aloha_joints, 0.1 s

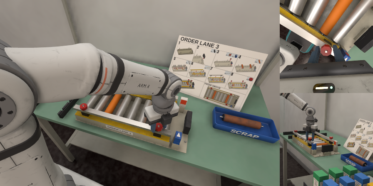R joints 29 4 121 0 56 -73, 398 -191 106, 0 0 -100, 69 -73 0, 39. Torso joints 387. Base. Camera 68 -235 616, 66 25 -71, 36 -93 1
[0.513, 0.061, 2.112, 0.000, 0.969, -1.271, 0.35, 0.387, 0.000, 0.000, 0.000]

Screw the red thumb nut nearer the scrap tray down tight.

[0.512, 0.060, 2.113, -0.002, 0.970, -1.765, 0.35, 0.387, 0.000, 0.000, 0.000]
